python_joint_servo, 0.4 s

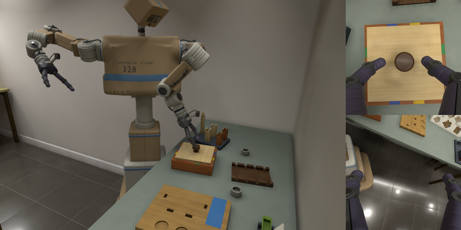R joints 67 131 -66 141 -35 37 138, 229 -369 382, 46 58 -67, 89 -33 32, 126, tips 0 -74 146, 0 74 147. L joints 93 -4 -137 116 -76 -14 8, 293 261 118, 19 46 -87, 93 -38 0, 58, tips 0 37 145, 0 -37 146. Torso joints 616. Base. Camera 1258 63 596, -94 8 -33, 8 100 1
right.servo_j([1.166, 2.294, -1.151, 2.454, -0.605, 0.653, 2.403])
right.gripper.move(0.126)
right.move_thumb(0.000, -0.074, 0.146)
right.move_index(0.000, 0.074, 0.147)
left.servo_j([1.630, -0.075, -2.393, 2.023, -1.318, -0.243, 0.146])
left.gripper.move(0.058)
left.move_thumb(0.000, 0.037, 0.145)
left.move_index(0.000, -0.037, 0.146)
torso.move(0.616)
base.move(0.000, 0.000, 0.000)

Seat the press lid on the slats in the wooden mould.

right.servo_j([1.163, 2.294, -1.150, 2.454, -0.603, 0.653, 2.404])
left.servo_j([1.847, -0.024, -2.387, 2.432, -1.301, -0.212, 0.383])
left.gripper.move(0.063)
left.move_thumb(0.000, 0.040, 0.146)
left.move_index(0.000, -0.039, 0.146)
